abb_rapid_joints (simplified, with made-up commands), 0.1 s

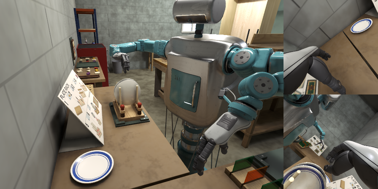R joints 106 103 -102 120 163 -63 -87, 329 -281 276, 12 63 -77, 12 76 64, 17, tips 15 31 124, 24 63 125, 6 63 125. L joints 40 100 -39 137 62 -53 53, 401 369 180, 0 0 -100, -100 0 0, 96, tips 15 12 123, 21 -106 124, 4 -106 125. Torso joints 287. Base. Camera 752 553 516, -50 -77 -39, -84 54 1
T_ROB_R: MoveAbsJ [105.7,102.6,-101.5,119.8,163.1,-62.6,-87.3], v10, fine, tool0;
T_ROB_R: g_MoveTo 16.6;
T_ROB_R: Set_thumb [15.0,31.2,124.1];
T_ROB_R: Set_index [23.9,62.5,125.3];
T_ROB_R: Set_middle [6.4,63.1,125.1];
T_ROB_L: MoveAbsJ [39.8,100.3,-38.9,136.8,61.9,-53.3,53.2], v10, fine, tool0;
T_ROB_L: g_MoveTo 96.0;
T_ROB_L: Set_thumb [15.2,12.0,123.1];
T_ROB_L: Set_index [21.2,-105.7,124.2];
T_ROB_L: Set_middle [4.1,-106.2,125.3];
Set_torso [286.7];
Set_base [0.0,0.0,0.0];

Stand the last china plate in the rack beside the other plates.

T_ROB_R: MoveAbsJ [105.7,102.6,-101.6,119.8,163.2,-62.5,-87.3], v10, fine, tool0;
T_ROB_R: g_MoveTo 16.4;
T_ROB_R: Set_thumb [14.8,31.0,124.2];
T_ROB_R: Set_index [23.9,62.8,125.3];
T_ROB_R: Set_middle [6.4,62.4,125.1];
T_ROB_L: MoveAbsJ [39.8,100.4,-38.9,136.8,61.9,-53.2,53.2], v10, fine, tool0;
Set_base [0.0,0.0,0.6];
